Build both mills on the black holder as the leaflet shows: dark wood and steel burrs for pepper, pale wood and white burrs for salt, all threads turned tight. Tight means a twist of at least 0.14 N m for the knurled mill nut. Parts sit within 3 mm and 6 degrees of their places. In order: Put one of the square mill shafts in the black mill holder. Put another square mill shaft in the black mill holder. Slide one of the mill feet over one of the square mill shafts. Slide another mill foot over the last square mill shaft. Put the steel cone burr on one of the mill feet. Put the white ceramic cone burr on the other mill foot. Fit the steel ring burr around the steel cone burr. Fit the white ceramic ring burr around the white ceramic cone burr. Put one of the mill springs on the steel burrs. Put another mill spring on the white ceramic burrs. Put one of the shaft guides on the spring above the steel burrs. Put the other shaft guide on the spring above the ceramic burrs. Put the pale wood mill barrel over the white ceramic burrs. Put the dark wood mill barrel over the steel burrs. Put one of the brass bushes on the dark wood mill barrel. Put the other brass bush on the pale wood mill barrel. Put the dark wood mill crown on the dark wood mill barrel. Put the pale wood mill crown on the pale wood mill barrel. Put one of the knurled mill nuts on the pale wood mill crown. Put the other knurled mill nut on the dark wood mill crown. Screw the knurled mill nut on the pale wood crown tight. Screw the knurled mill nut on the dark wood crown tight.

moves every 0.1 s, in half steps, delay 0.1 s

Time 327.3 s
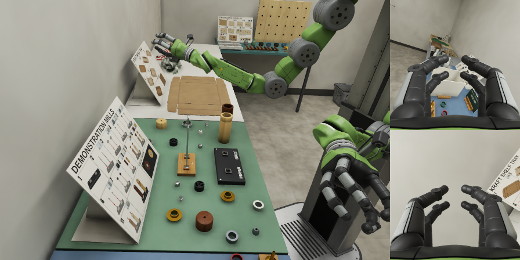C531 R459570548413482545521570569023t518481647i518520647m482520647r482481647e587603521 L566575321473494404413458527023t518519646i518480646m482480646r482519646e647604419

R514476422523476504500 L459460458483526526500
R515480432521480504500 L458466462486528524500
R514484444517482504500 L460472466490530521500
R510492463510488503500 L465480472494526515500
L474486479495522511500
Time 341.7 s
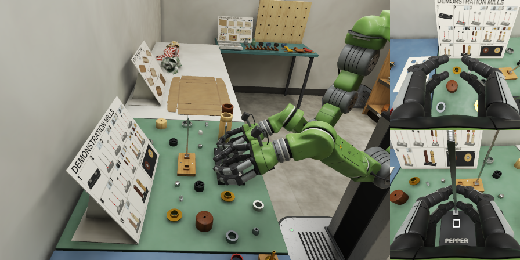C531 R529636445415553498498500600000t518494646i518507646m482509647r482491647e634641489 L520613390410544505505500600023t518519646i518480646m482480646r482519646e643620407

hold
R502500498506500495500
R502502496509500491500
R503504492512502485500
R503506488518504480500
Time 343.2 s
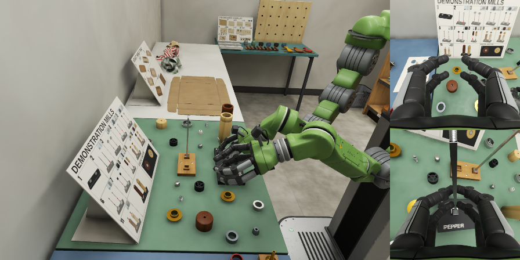C531 R529641440437574521498471596000t518494646i518507646m482509647r482491647e621628474 L520613390410544505505500600023t518519646i518480646m482480646r482519646e643620407

R494500499
R496498498
R498498498
R500498498498500502500
R509496505489500513500
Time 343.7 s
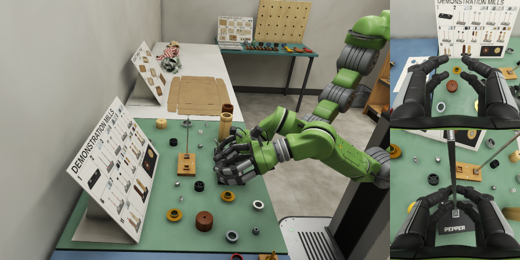C531 R528642439436574521498471596000t518494646i518507646m482509647r482491647e620627473 L520613390410544505505500600023t518519646i518480646m482480646r482519646e643620407

R520494516480500524500
R527494523475500529500
R529496525473500531500
R527500525473500531500
R525502524475500531500
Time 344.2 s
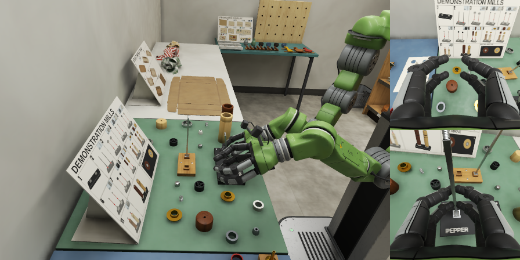C531 R533641443421561508502490599000t518494646i518507646m482509647r482491647e630637482 L520613390410544505505500600023t518519646i518480646m482480646r482519646e643620407

R518504516484500520500
R511506507
R506504503
R504504504
hold
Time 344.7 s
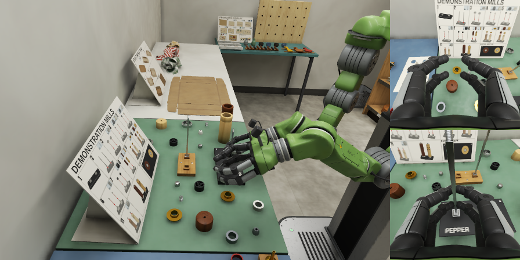C531 R536642446415553502503500600000t518494646i518507646m482509647r482491647e639644490 L520613390410544505505500600023t518519646i518480646m482480646r482519646e643620407

hold
R502500502
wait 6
Rt500501500i500498499m500496498r500504498
Rt500495500i500504500m500502499r500498499
Rt500489501i500510501m500508500r500491500
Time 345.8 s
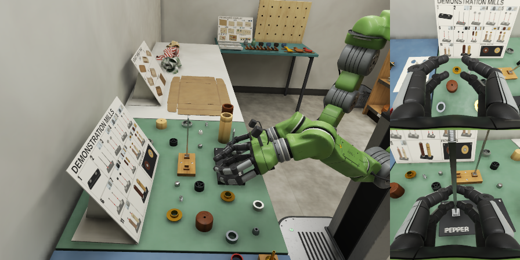C531 R536642446415553502503500600000t518494646i518507646m482509647r482492647e639644491 L520613390410544505505500600023t518519646i518480646m482480646r482519646e643620407

Rt500488500i500512500m500510500r500489500
Ri500509501
Ri500505500
Rt500499500
hold
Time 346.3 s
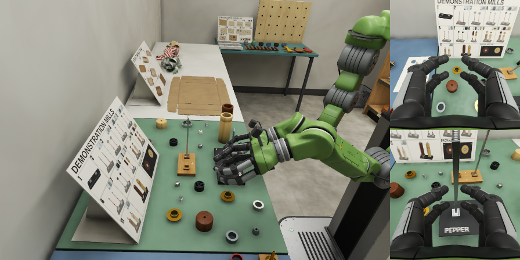C531 R536642446415553502503500600022t518481646i518519647m482519646r482481646e639644491 L520613390410544505505500600023t518519646i518480646m482480646r482519646e643620407

hold
hold
R518488502
R534476502
R549460503
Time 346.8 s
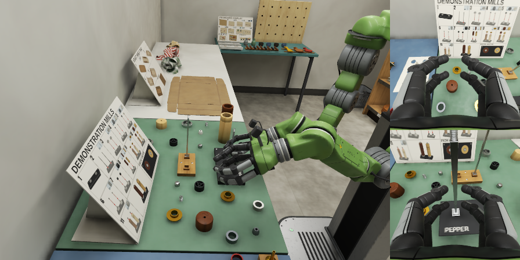C531 R537641446415553502503500600024t518480646i518520646m482520646r482480646e640644491 L520613390410544505505500600023t518519646i518480646m482480646r482519646e643620407

R551446505
R534426514500498502500
R511408523e476484482 L500498504
R497400528500498502500e461476476 L498498520
R491396531500496502500e453470475 L497498543
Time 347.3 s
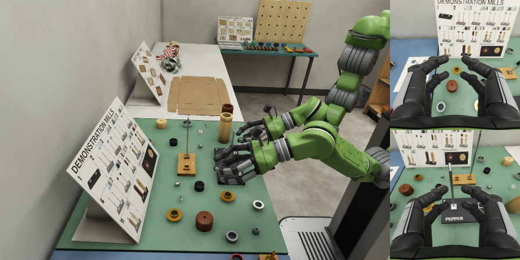C531 R546625448414552501501500600024t518480646i518520646m482520646r482480646e641643489 L520613390410544505505500600023t518519646i518480646m482480646r482519646e643620407

R490398535500496502500e449464477 L495496569500500498500
R488402541500496502500e448462481 L496494591500498496500
R482416558500496502500e469474489 L493494603e487508526
R474438577500496504500e458476521 L493494607500498498500
R468472592e468496542 L492494610
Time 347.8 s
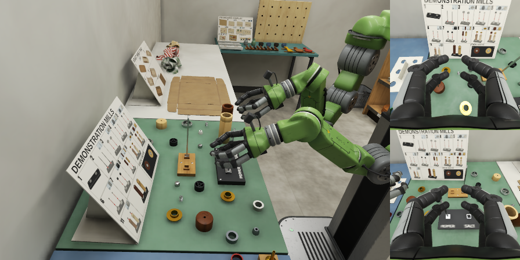C531 R542600458413550498497500600024t518480646i518520646m482520646r482480646e629634485 L518613408411546504504500600023t518519646i518480646m482480646r482519646e642620412

R466500598498496502500e484510556 L492494610500498496500
R466520598498496504500e499520564 L492496610
R466528598500496504500e507522564 L492494610502498498500
R468532598e510522559 L493496607502498496500
R468532596500498504500e510520555 L493498605
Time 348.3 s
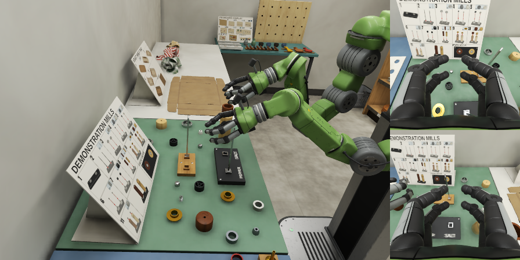C531 R533600483412548495494500600024t518480646i518520646m482520646r482480646e625636499 L516612437412548502502500600023t518519646i518480646m482480646r482519646e637619420

R468532596498496504500e508520553 L489512602500500498500e482492524
R468532596e505512530 L486530596500498496500e472492541
R468530596500498504500e505506526 L482554578e476500537
R468532594500496504500 L480576558500498496500
R469530590 L480590534
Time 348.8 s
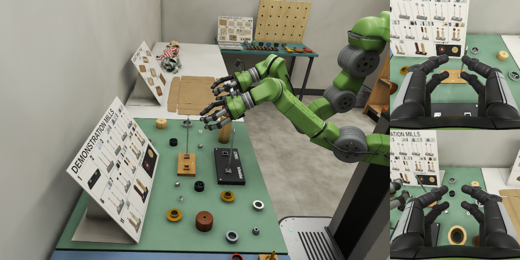C531 R523609508412546492491500600024t518480646i518520646m482520646r482480646e627640512 L512618462414551500500500600023t518519646i518480646m482480646r482519646e630616431

R471526584500498502500 L482586518502500498500
R479520565500498502500 L487570505
R486514542 L492548501
R496504519500500502500 L498524500500500500500
R500500504
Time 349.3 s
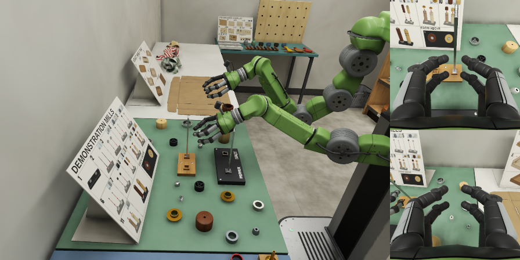C531 R516616527411545489488500599024t518480646i518520646m482520646r482480646e626640521 L507638468415553499499500600023t518519646i518480646m482480646r482519646e627620433

hold
hold
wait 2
R504496496 L502498496
R503496494
L502498496
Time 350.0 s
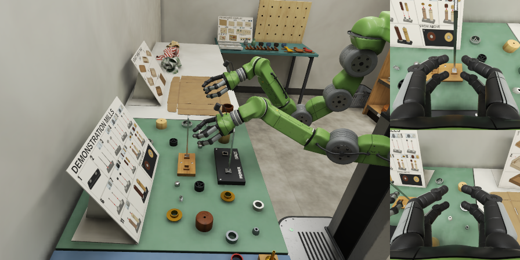C531 R516616528411544489488500599024t518480646i518520646m482520646r482480646e627640521 L507639468415553499499500600023t518519646i518480646m482480646r482519646e627620433

hold
hold
hold
L490502499
L478506500
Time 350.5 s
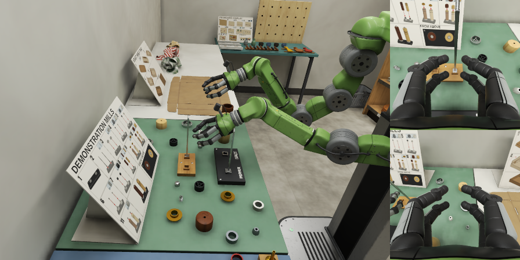C531 R516616527411544489488500599024t518480646i518520646m482520646r482480646e627640521 L507639468415553499499500600023t518519646i518480646m482480646r482519646e627620433

L472508501
L474508501
L474506499
L474508497
L475506497
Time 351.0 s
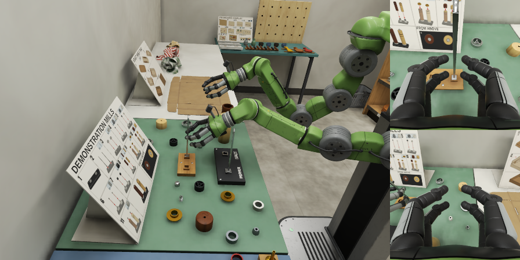C531 R516616528411544489488500599024t518480646i518520646m482520646r482480646e627640521 L499641468415553499499500600023t518519646i518480646m482480646r482519646e622618435

L479506496
L490502499
L498500498
hold
Lt500497500i500502500m500502500r500498500
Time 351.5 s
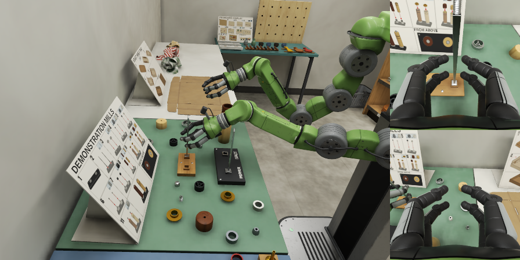C531 R516616528411544489488500599024t518480646i518520646m482520646r482480646e627640521 L495642468415553499499500600023t518519646i518480646m482480646r482519646e618617436

Lt500495500i500504500m500504500r500496500
Lt500495500i500504500m500504500
Lt500495500i500504500m500504500r500496500
Lt500495500i500504500m500504500r500496500
Lt500495500i500504500m500504500r500496500
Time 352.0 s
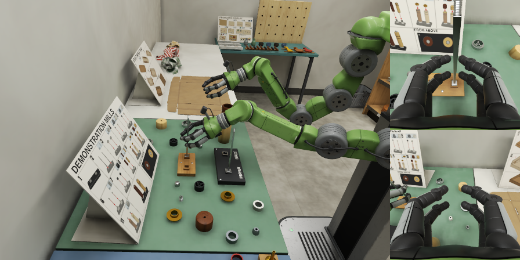C531 R516616527411544489488500599024t518480646i518520646m482520646r482480646e627640521 L495642468415553499499500600012t518513647i518485646m482485646r482515646e618617436

Lt500495500i500504500m500504500r500496500
Lt500495500i500504500m500504500r500496500
Lt500496500i500504500m500504500r500496500
Lt500497500i500505500m500505500r500496500
Li500505500m500501500r500501500
